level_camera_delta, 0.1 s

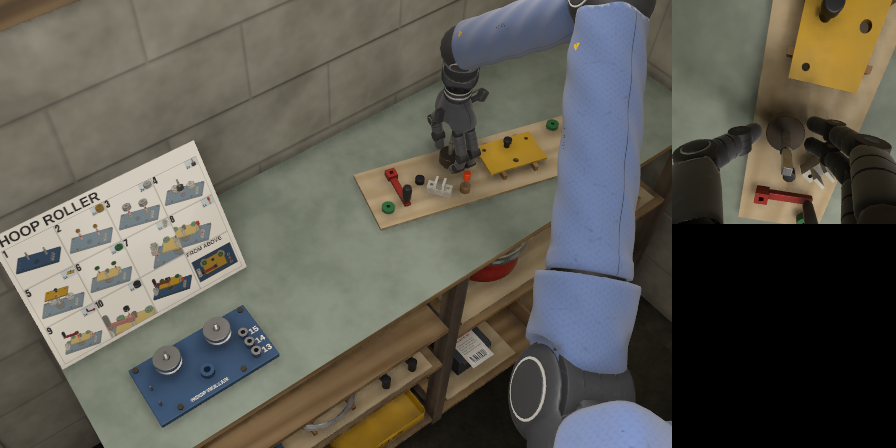R 240 1359 1270, 0 100 -1, 48 0 -88, 57, tips 0 -40 177, 15 39 178, -15 39 178. Base. Camera 1407, -1 79 62, 100 2 0

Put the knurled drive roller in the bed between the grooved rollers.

R500500500500500500491t500505500i500495500m500495500 B500500500
